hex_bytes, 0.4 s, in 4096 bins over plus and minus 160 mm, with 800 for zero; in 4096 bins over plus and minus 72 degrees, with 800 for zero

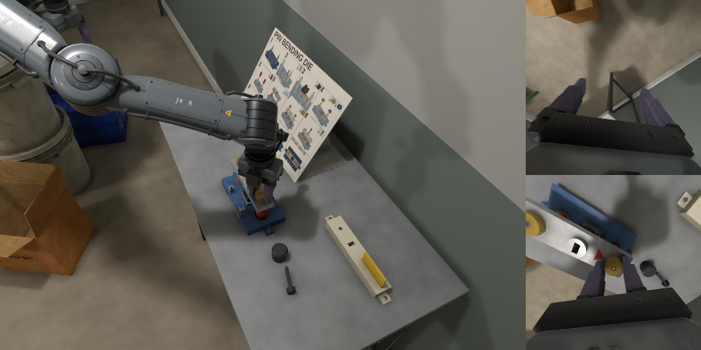R -8 699 535, 0 100 0, 91 0 -42, 33. L -628 605 1081, 0 100 0, 45 0 89, 94. Base. Camera 818, 0 76 65, 100 1 0

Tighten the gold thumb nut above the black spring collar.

8008017FB7FF80089CCB7800800800800800800000800800800
